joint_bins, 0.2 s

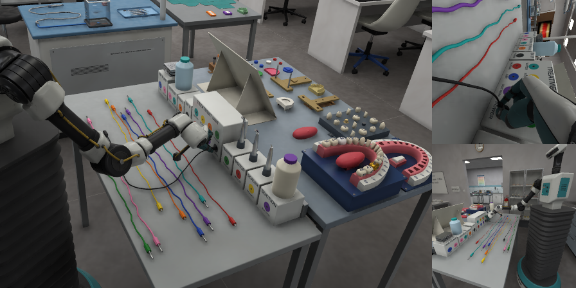R joints 22 23 72 47 -46 -90, 610 -398 51, 58 -37 -73, 53 85 0, 0, tips 18 39 123, 16 62 126, 6 45 63, -10 43 55, -22 42 51. Torso joints 430. Base. Camera -600 -1053 1022, 73 38 -57, 52 -85 9

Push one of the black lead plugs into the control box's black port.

128 129 128 130 128 127 4 127 118 132 126 141 131 128 128 128 128 128 128 128 128 128 128 128 128 128
